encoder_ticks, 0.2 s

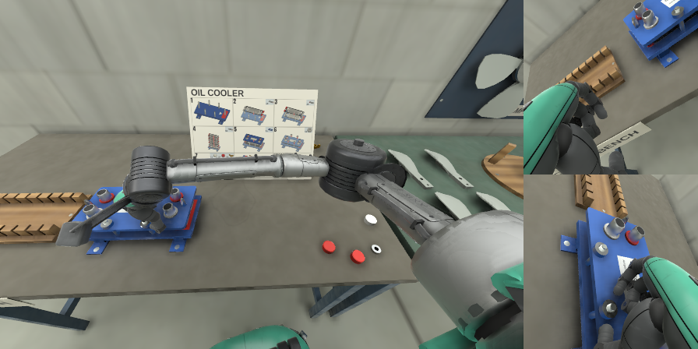R joints 83 11 -83 103 51 -70 46, 419 166 926, 0 1 -100, 68 73 1, 24, tips 16 19 106, 16 73 107, 6 43 74, -10 40 65, -21 39 59. L joints 57 139 -69 130 129 -31 -31, 300 467 978, 1 -1 -100, -99 17 -1, 28, tips 16 -17 107, 16 -76 107, 7 -44 74, -10 -40 66, -22 -39 60. Torso joints 240. Base. Head -15 36. Camera 141 -23 1297, 70 -21 -68, -26 -97 3
2993,2175,1098,3221,2626,1256,2577,24,16,19,106,16,73,107,6,43,74,-10,40,65,-21,39,59,2695,3628,1267,3526,3520,1690,1696,28,16,-17,107,16,-76,107,7,-44,74,-10,-40,66,-22,-39,60,240,0,0,2048,1876,2458

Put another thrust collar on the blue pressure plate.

3010,2178,1117,3231,2653,1234,2565,12,17,28,104,17,66,104,6,43,71,-10,40,62,-20,39,56,2695,3629,1267,3527,3520,1690,1696,28,16,-18,107,16,-76,107,7,-44,74,-10,-41,66,-22,-39,60,240,0,0,2048,1877,2458
